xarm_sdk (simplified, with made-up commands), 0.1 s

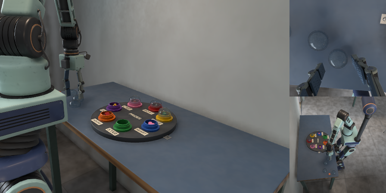R 311 282 63, 0 0 -100, 34 -94 0, 67. Base. Camera -154 -673 412, 66 68 -33, 73 -69 4
arm.set_servo_cartesian([311.3, 282.5, 62.7, 179.9, 0.1, 19.7])
arm.set_gripper_position(413)
base.move(0.0, 0.0, 0.0)

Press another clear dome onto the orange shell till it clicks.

arm.set_servo_cartesian([311.0, 281.8, 62.9, 180.0, 0.0, 20.0])
base.move(0.0, 0.1, 0.0)
